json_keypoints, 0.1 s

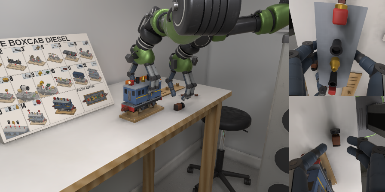R 288 -97 62, -3 0 -100, -99 14 3, 39, tips 0 -28 145, 12 28 146, -12 27 147. L 371 18 95, -5 1 -100, 100 -2 -5, 49, tips 0 32 144, 12 -34 147, -12 -34 146. Base. Camera -166 697 351, 58 -75 -31, -79 -62 2
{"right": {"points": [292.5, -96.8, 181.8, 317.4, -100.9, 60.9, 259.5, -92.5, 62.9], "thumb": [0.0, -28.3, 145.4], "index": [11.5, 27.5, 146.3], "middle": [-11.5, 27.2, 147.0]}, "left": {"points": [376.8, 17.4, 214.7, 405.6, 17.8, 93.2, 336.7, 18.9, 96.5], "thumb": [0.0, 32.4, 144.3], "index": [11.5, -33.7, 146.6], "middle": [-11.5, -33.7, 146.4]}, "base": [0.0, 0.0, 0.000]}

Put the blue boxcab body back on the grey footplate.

{"right": {"points": [292.4, -97.1, 181.8, 317.4, -101.0, 60.9, 259.3, -92.7, 62.9], "thumb": [0.0, -28.2, 145.6], "index": [11.5, 27.6, 146.3], "middle": [-11.5, 27.3, 147.1]}, "left": {"points": [377.5, 17.2, 211.3, 399.1, 17.6, 90.1, 344.8, 18.6, 92.7], "thumb": [0.0, -5.6, 127.6], "index": [11.5, 0.3, 135.6], "middle": [-11.5, -0.7, 135.4]}}
